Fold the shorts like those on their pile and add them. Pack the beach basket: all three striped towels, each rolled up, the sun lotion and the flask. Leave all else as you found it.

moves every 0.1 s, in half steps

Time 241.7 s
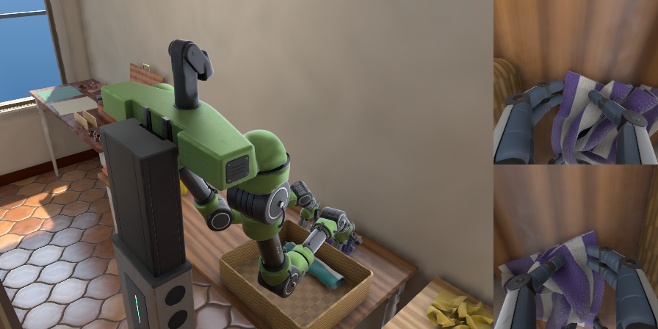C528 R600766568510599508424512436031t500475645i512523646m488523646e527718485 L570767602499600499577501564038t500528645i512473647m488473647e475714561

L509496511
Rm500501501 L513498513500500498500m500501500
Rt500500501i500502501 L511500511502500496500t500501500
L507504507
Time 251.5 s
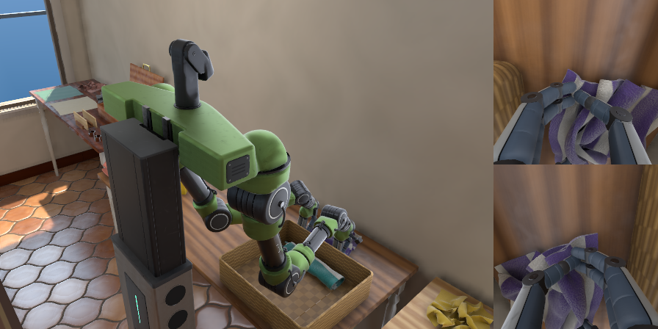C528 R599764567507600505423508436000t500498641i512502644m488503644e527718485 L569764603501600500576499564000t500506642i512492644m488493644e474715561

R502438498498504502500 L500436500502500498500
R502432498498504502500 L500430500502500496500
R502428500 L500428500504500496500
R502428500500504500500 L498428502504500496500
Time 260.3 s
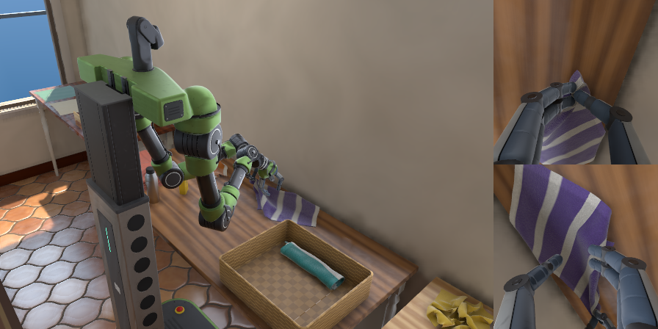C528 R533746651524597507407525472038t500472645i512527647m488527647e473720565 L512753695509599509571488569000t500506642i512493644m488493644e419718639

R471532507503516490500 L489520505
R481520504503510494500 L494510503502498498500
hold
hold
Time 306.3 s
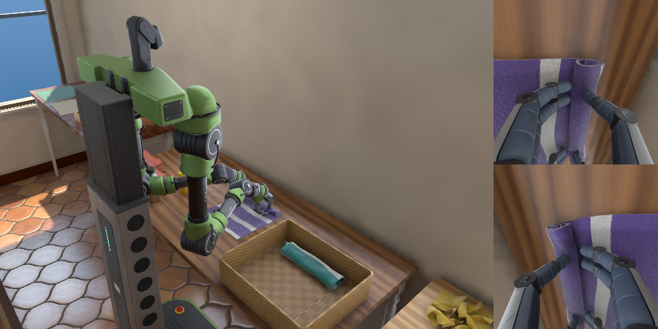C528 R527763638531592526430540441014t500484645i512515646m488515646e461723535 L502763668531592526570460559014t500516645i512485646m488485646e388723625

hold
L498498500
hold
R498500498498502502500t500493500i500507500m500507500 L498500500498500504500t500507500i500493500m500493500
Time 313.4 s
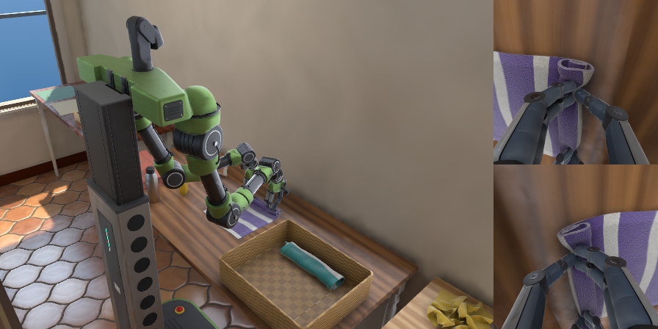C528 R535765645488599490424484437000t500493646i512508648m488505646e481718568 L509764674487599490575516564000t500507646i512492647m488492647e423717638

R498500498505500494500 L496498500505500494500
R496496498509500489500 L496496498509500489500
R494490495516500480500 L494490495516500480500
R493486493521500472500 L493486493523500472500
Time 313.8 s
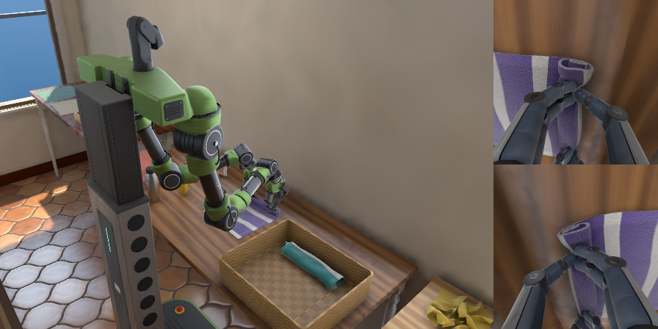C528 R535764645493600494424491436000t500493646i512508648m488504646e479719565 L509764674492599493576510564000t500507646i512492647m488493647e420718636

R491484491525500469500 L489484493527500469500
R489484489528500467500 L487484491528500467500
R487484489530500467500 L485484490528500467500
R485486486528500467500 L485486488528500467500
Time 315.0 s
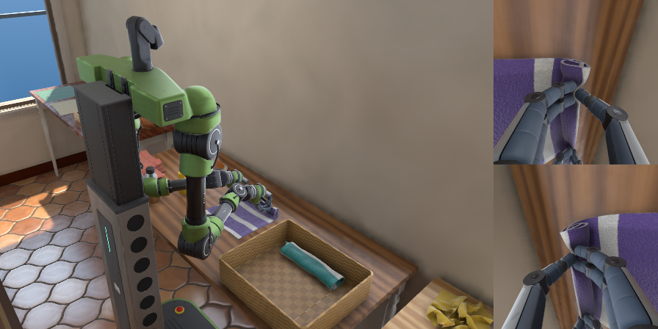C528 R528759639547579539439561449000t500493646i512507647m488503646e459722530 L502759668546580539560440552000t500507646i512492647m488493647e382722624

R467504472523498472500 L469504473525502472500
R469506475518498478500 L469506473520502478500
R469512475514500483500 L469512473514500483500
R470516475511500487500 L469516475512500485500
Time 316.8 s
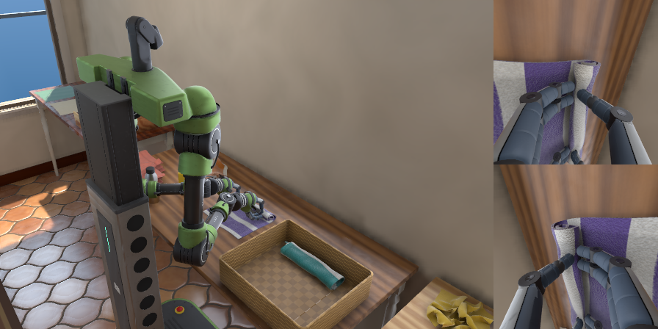C528 R519763631548579539440562450003t500489644i512510646m488509646e457720519 L493763661547579540560439551004t500511645i512490646m488490646e371720625

R492496497479498524500t500496501i500504501m500505501 L497498494479502524500t500505501i500496501m500496501
Ri500501500m500501500 Lt500501500i500499500m500499500
R496500500495498506500t500501500m500499500
hold
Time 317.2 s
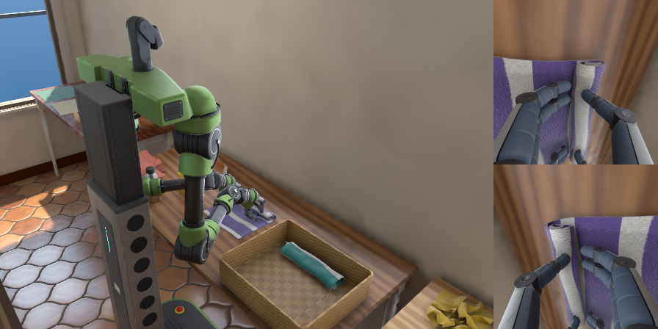C528 R518763630537588531433548443015t500483646i512516647m488516647e457721522 L492763660536588531567453557015t500517646i512484647m488485646e374721624

hold
hold
R496498496495500506500t500493500i500507500m500507500 L496500498495500506500t500507500i500493500m500493500
R495498493493500509500 L492500495491500511500
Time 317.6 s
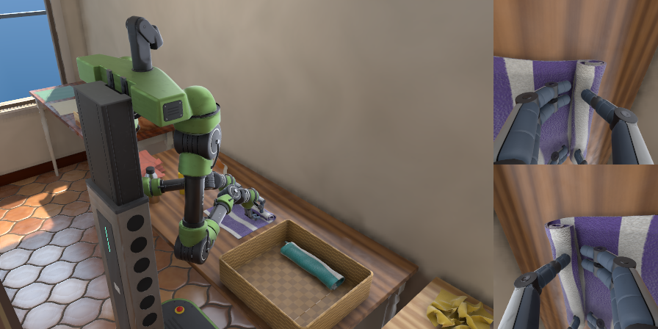C528 R518763630536588530433547443015t500483645i512515646m488515647e457721522 L492763660536588530567453557015t500517646i512485647m488485646e374721624

R493498493489500513500 L491498493488500515500
R491500493486500515500 L491498491488500515500
R489498491486500517500 L491498491486500515500
R489498491488500515500 L491498491488500515500
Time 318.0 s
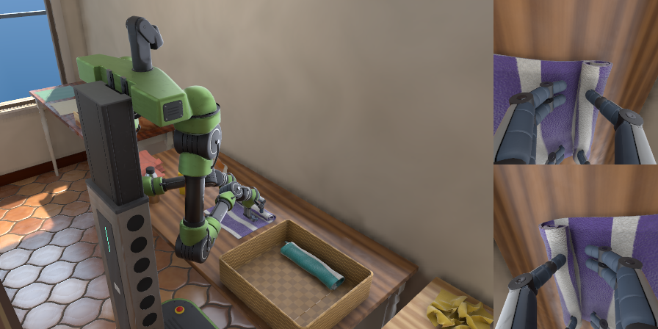C528 R516763629529593524429537440028t500477645i512522647m488522647e457721525 L490763659528593524571463560029t500524646i512478647m488478646e376722624

R493498493491500511500 L493498493491500511500
hold
hold
hold
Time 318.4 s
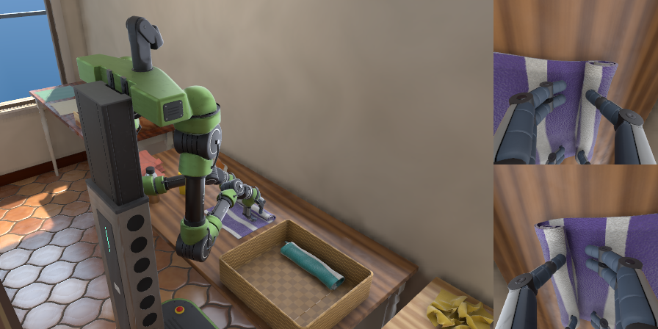C528 R515763628524595520427531439028t500477645i512522647m488522647e458721526 L489763658524595520573469561029t500524646i512478647m488478646e378722624

R498498500
hold
R498492500500500502500 L500492500498500502500
R500482500495500506500 L500482500495500506500
R500472500493500509500 L500472500491500509500
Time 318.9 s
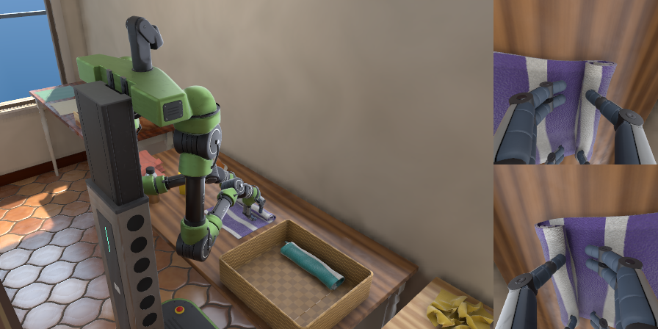C528 R515762628523595519427530439028t500477645i512522647m488522647e458722527 L489762658523596519573470562029t500524646i512478647m488478646e379722624

R502464500488500515500 L500464500488500515500
R507464507484500518500 L508466505484500520500
R519470514480500522500 L519470514482500522500
R529478527479500524500 L531478525479500524500
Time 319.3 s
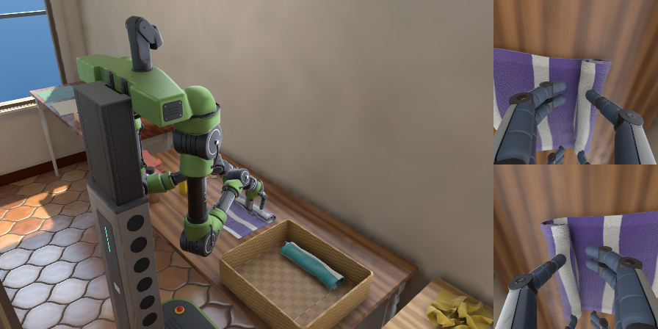C528 R516757629514598512425518437028t500477645i512522647m488522647e461723534 L490757658513598511575482564029t500524646i512478647m488478646e387723625

R542484537479500526500 L542484537479500526500
R546490539477500526500 L546490539477500526500
R544492537477500528500 L544492537477500528500
R539498530475500530500 L537498532475500530500
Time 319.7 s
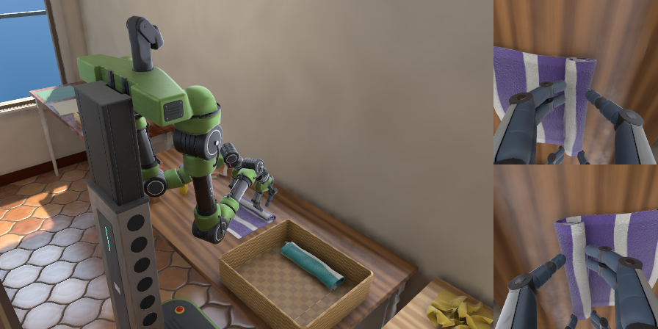C528 R523756635499600499423499436028t500477645i512522647m488522647e469722551 L497756664499600499576502565029t500524646i512478647m488478646e404722630

R531504525475500531500 L531504525475500531500
R524510521475500530500 L524510521475500530500
R517512514479500526500 L517512514479500526500
R509508509484500518500 L509508509484500518500
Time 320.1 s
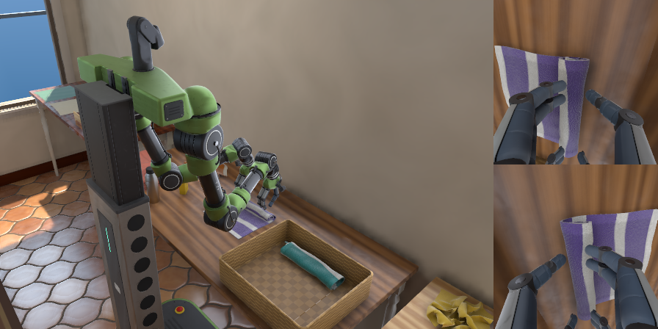C528 R528757639481597484426475438028t500477645i512522647m488522647e479719565 L502757668480597484574525563029t500524646i512478647m488478646e419719636

R504504502
hold
hold
L498500498
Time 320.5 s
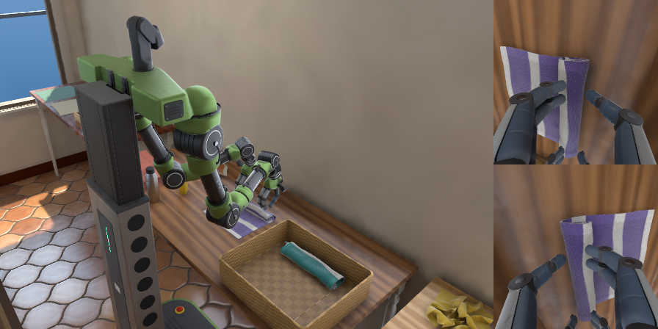C528 R528758639478596481427471438028t500477645i512522647m488522647e481718568 L502757668478596481573529562029t500524646i512478647m488478646e422717638

hold
hold
R500498502 L502500500 B499500500
R504498504 L504498504 B497500500
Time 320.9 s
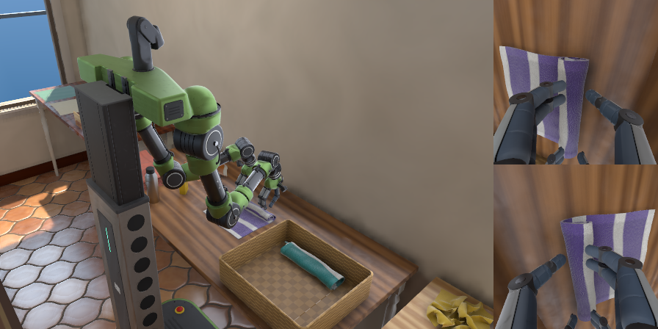C528 R528758639478596481427471438028t500477645i512522647m488522647e481718568 L502758668478596481573529562029t500524646i512478647m488478646e422717637

R507498509 L507498507 B494500500
R511498511 L511496511 B492499500
R515498514 L514498516 B489499500
R518500516 L520498518 B488499500
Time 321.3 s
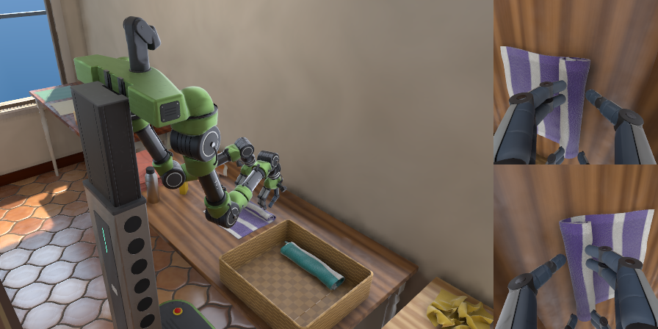C528 R527758639478596481427471438028t500477645i512522647m488522647e480717567 L501757668478596481573529562029t500524646i512478647m488478646e422717636

R524498521 L524498523 B486500500
R526498525 L526498525 B485499500
R527498527 L525500527 B484499500
R527498527 L525498527 B484499500
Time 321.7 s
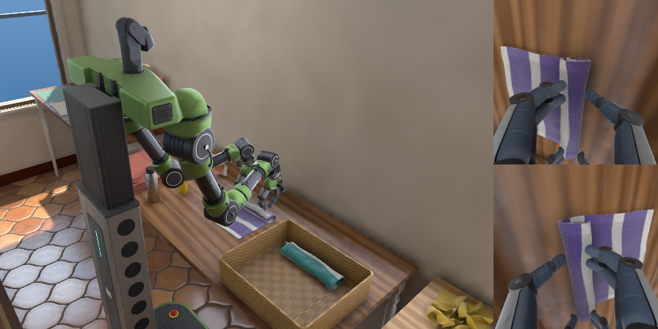C528 R527758638478596481427471438028t500477645i512522647m488522647e479715567 L501758668477596481573529562029t500524646i512478647m488478646e422714635

R527498527 L527498527 B484500500
R527498527 L529498527 B484499499
R527498527 L527498527 B484499499
R526498525 L526498525 B485499500
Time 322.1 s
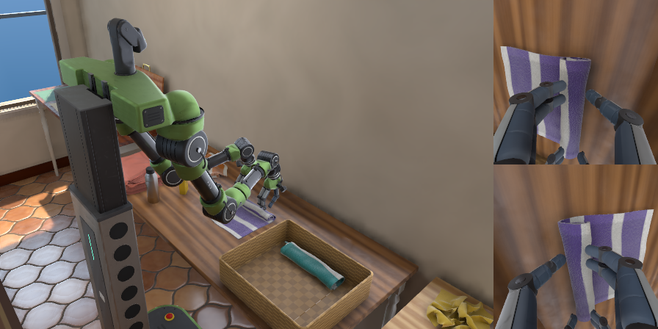C528 R527758638478596481427471439028t500477645i512522647m488522647e478712567 L501758668477596481573530562029t500524646i512478647m488478646e422712633

R524498523 L524498523 B487500500
R520498520 L520498520 B489499500
R518500518 L516500518 B490499500
R515500514 L513500513 B492499500
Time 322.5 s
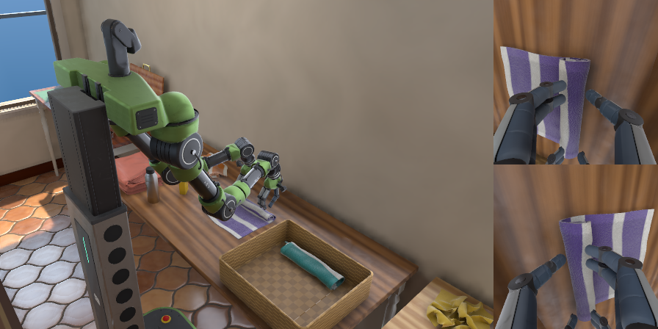C528 R527758639478596481427471438028t500477645i512522647m488522647e477709568 L501758668477596481573529562029t500524646i512478647m488478646e423709632

R509498507 L509498507 B495500500
R506498505 L506498505
hold
hold
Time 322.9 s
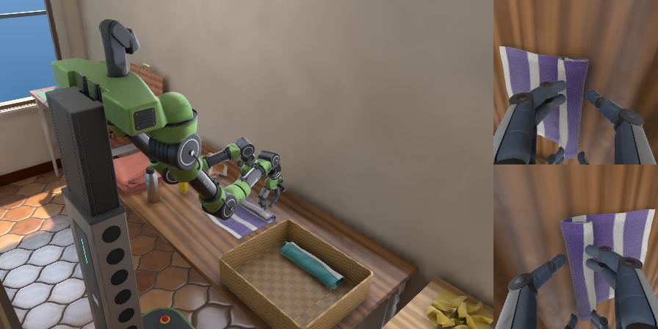C528 R528758639478596481427471438028t500477645i512522647m488522647e477708568 L502758669478596481573529562029t500524646i512478647m488478646e423708632

hold
hold
hold
R498506498 L498506498
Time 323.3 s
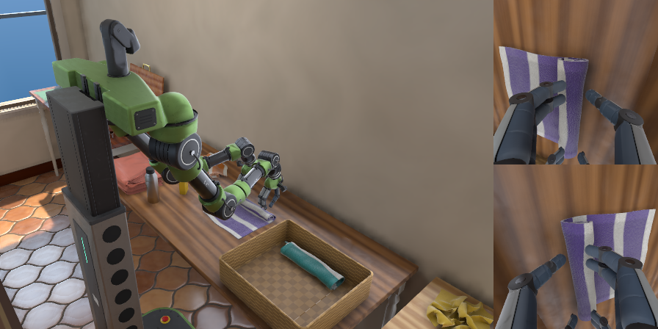C528 R528758639478596482427472438028t500477645i512522647m488522647e477708568 L502758668478596481573529562029t500524646i512478647m488478646e423708632

R500516500500500502500 L498516498
R500524500498500502500 L498524498498500502500
R500526500 L496526496
R498526500498500502500 L498526496
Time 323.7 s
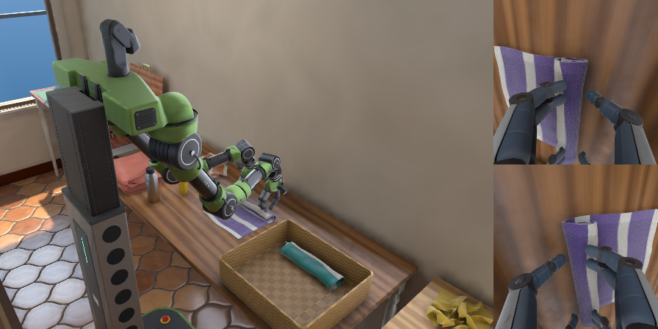C528 R528761639477595481427470439028t500477645i512522647m488522647e478708569 L502761668477595481573530561029t500524646i512478647m488478646e423708632

R498524498 L496524496
R498520498500500502500 L496522496
R498516498 L498516498500500500500
R500510500 L498510498
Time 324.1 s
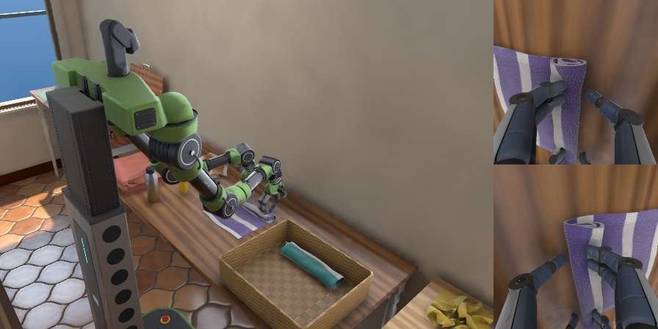C528 R528765639476595480427469439028t500477645i512522646m488522647e478707569 L502765668477595480573530561029t500524646i512478646m488478646e423708632

R500506500
Ri500501500 Li500499500
hold
R498500498
Lm500499501
R496500498500500500500t500505500i500496500m500495500 Lt500495500i500504500m500504500
R496500496498500502500 L496500498498500502500
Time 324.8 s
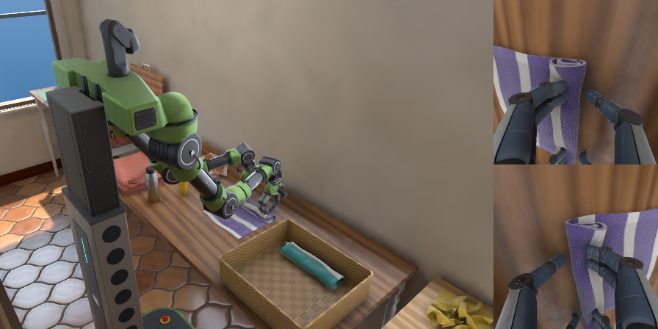C528 R528765639476595480427469439027t500478645i512522646m488522647e478707569 L502765668477595480573531561028t500523646i512478646m488478647e423708632

R494500495t500505500i500496500m500495500 L494500495t500495500i500504500m500505500
R494500495t500505500i500496500m500495500 L494500495t500495500i500504500m500505500
R494500495t500505500i500496500m500495500 L494500495t500495500i500504500m500505500
R495498493t500505500i500496500m500494500 L492500495t500495500i500504500m500506500
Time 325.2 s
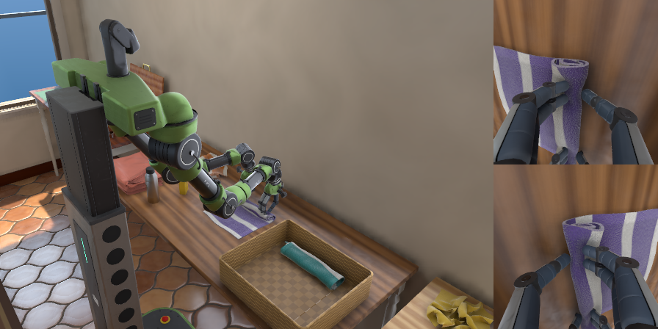C528 R527765639475595479427468439016t500484646i512518646m488517647e478707569 L501765667476595479572532561017t500516646i512482646m488482647e423708632

R495498493504500496500t500505500i500496500m500494499 L493498493504500496500t500495500i500504500m500506500
R493496493507500491500t500505500i500496500m500494499 L493498493507500491500t500494500i500505501m500506500
R491496493514500485500t500505500i500496500m500494499 L493496493514500485500t500494499i500505500m500507499
R491492491518500478500t500506500i500495500m500494500 L491494493518500480500t500493499i500506500m500507499
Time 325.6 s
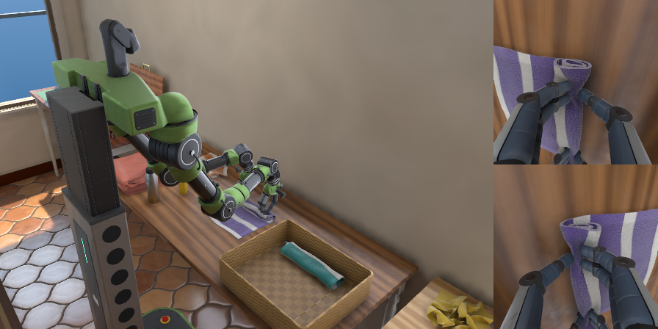C528 R527765638479596482426472438008t500489646i512514647m488513647e476710566 L500765667479596482574527562010t500512646i512485647m488486648e420710630

R491492491516500480500t500506500i500495500m500494500 L491492493518500480500t500498499i500507499m500508499
R495494493512500485500t500502499i500495500m500493499 Li500507499m500503499
Ri500494500m500491499 Li500508499
Ri500493499m500496498 Li500507499
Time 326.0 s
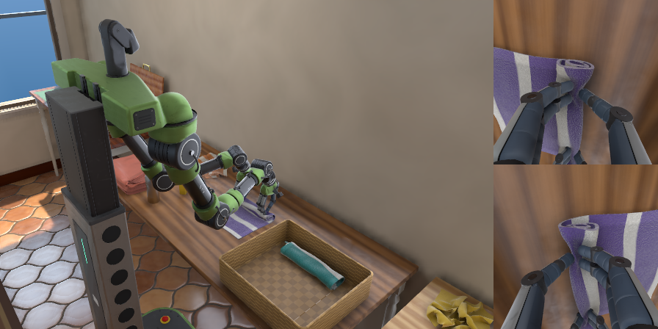C528 R526764637488599490424484437006t500488647i512511648m488511648e471713561 L499764666488599490575516564008t500513647i512489648m488488648e414714627

Ri500493499 Li500508499
Ri500492499 Lt500492497i500506497m500506498
Ri500495499 Lt500483492i500513493m500514494
Rt500512494i500490495m500490496 Lt500475487i500519490m500520491
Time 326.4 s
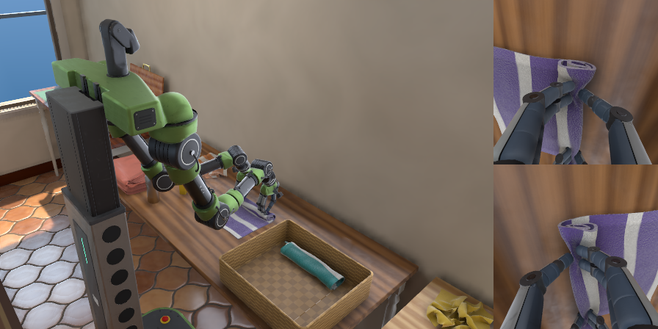C528 R526764637488599490424484437005t500488647i512509648m488511647e471713561 L499764666488599490575516564005t500512646i512490647m488489647e414714627

Rt500521489i500484491m500483492 Lt500475486i500521490m500520491
Rt500527485i500479489m500478490
Lm500519491
Rt500523487i500480490
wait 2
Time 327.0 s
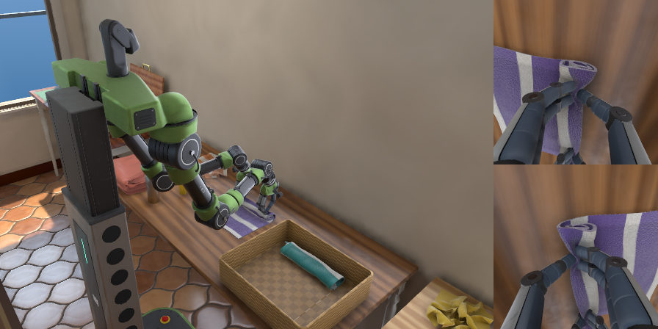C528 R526764637488599490424484437000t500492644i512507647m488507646e471713561 L499764666488599490575516564003t500510645i512491647m488490646e414714627

R498498498505500494500 L498498500505500494500
R496494498509500489500 L496494498509500487500
R494490495516500480500 L494490495518500480500i500520490
R493484493523500472500 L491484493523500472500
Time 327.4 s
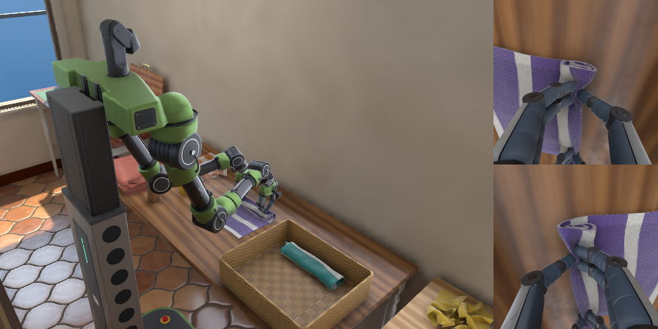C528 R526763637494600495424493436000t500492645i512507647m488507646e469715558 L499763666494600495576507564003t500510645i512491647m488490646e410716625

R491482491527500469500 L489482493527502469500
R489482491528500467500 L489482493528500467500
R487484489528500467500 L487482491530500467500
R485484486528500467500 L485484488528500465500
